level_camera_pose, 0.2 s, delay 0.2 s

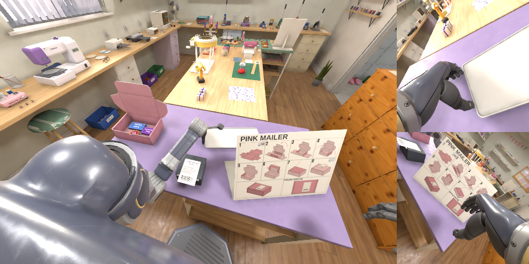R 472 419 33, -4 98 17, -27 -18 95, 60, tips 15 9 125, 21 84 126, 4 84 125, -13 85 121, -28 87 109. L 27 612 515, 8 100 3, 4 3 -100, 79, tips 14 0 124, 21 -94 125, 4 -94 125, -12 -94 122, -28 -95 107. Base. Head 32 48. Camera 1430, 0 74 67, 100 0 0
R618605258496598517473482595060t500500500i500500500m500500500r500500500l500500500 L507653379508600503504503400079t500500500i500500500m500500500r500500500l500500500 B500500500 E500500

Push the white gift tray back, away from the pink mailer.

L521653380509600503500503400080t502501500i500499501 E499500
